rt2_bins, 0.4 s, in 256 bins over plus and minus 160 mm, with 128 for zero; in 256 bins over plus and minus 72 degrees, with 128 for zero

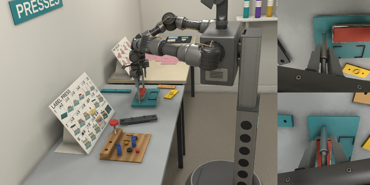R 649 -209 923, 0 0 -100, -90 -44 0, 31. L 604 -15 941, -1 -1 -100, -4 -100 1, 15. Base. Camera -193 1670 1759, 39 -82 -43, -92 -38 -9

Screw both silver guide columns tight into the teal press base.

0 128 128 128 128 128 128 183 128 127 124 128 128 128 255 128 128 128
